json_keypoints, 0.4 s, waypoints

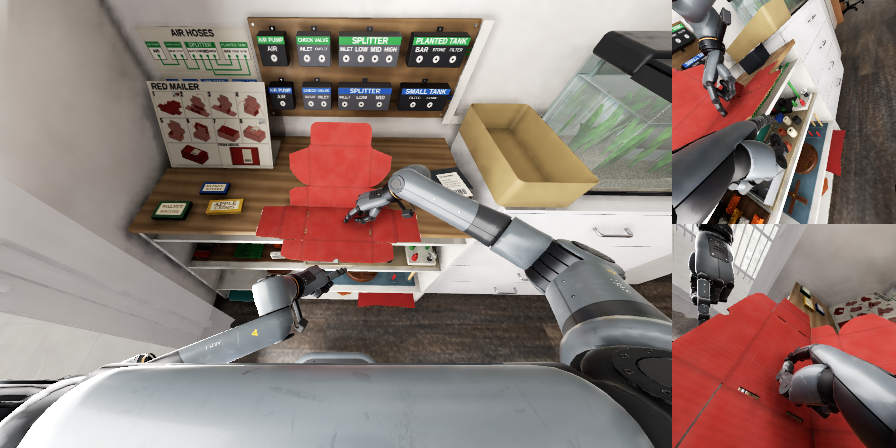R 563 -102 810, 0 0 -100, 18 98 0, 0, tips 36 77 95, 30 114 119, 6 40 65, -13 38 59. L 344 51 745, 3 -2 -100, -71 70 -4, 0, tips 34 -82 88, 33 -143 96, 6 -41 64, -13 -37 59. Base. Head 0 55. Camera 117 0 1423, 58 0 -82, 0 -100 0
{"right": {"points": [563.0, -102.3, 929.8, 561.4, -111.9, 809.7, 565.1, -92.3, 809.8], "thumb": [35.5, 77.0, 94.6], "index": [29.9, 113.8, 119.2], "middle": [5.6, 40.3, 64.8], "ring": [-13.0, 37.8, 59.2]}, "left": {"points": [340.8, 53.7, 864.5, 336.9, 58.0, 744.3, 351.2, 44.0, 745.0], "thumb": [34.0, -81.8, 87.7], "index": [33.3, -142.7, 96.2], "middle": [5.6, -40.6, 64.2], "ring": [-13.0, -37.3, 59.3]}, "base": [0.0, 0.0, 0.000], "head": [-0.002, 0.961]}

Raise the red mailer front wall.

{"right": {"points": [561.3, -100.5, 912.8, 558.0, -118.4, 793.8, 561.8, -98.8, 792.4], "thumb": [35.5, 76.8, 94.8], "index": [28.8, 99.5, 124.4], "middle": [5.6, 40.8, 64.6], "ring": [-13.2, 37.1, 59.8]}, "left": {"points": [368.5, 44.8, 878.5, 363.3, 49.7, 758.3, 377.3, 35.5, 758.8], "thumb": [34.1, -81.9, 87.5], "index": [33.7, -142.8, 96.1], "middle": [5.6, -40.2, 64.6], "ring": [-12.6, -36.9, 59.7]}}
